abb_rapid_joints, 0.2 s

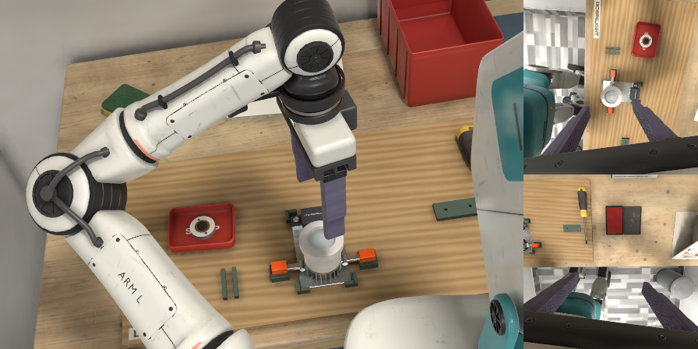R joints 135 40 -84 100 -47 115 -109, 326 -180 263, 0 0 -100, 0 -100 0, 128. L joints 112 45 -70 112 120 -115 -172, 342 191 177, 0 0 -100, 93 36 0, 85. Torso joints 280. Camera -187 160 871, 63 12 -77, 5 -99 -11
T_ROB_R: MoveAbsJ [134.7,40.4,-84.4,99.6,-47.1,115.2,-108.9], vmax, fine, tool0;
T_ROB_R: g_MoveTo 128.0;
T_ROB_L: MoveAbsJ [112.0,45.0,-70.0,111.6,120.5,-115.3,-172.3], vmax, fine, tool0;
T_ROB_L: g_MoveTo 85.3;
Set_torso [280.0];

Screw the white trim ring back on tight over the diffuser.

Stop;
